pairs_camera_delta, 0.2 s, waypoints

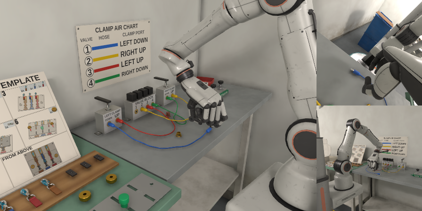R 176 79 976, 1 93 38, 83 21 -52, 12, tips 24 43 155, 25 90 156, 9 61 105, -14 57 94, -30 56 85. Base. Camera 479, 0 -93 -38

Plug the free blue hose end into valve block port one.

position x=+3 y=+4 z=+7 rotation rx=+0.0 ry=-0.1 rz=+0.0 thumb thumb_x=+0 thumb_y=+0 thumb_z=+0 index index_x=-1 index_y=-1 index_z=-1 middle middle_x=+0 middle_y=+0 middle_z=+0 ring ring_x=+0 ring_y=+1 ring_z=+0 little little_x=+0 little_y=+0 little_z=+0 | base forward=+0 left=+0 turn_left=+0.0
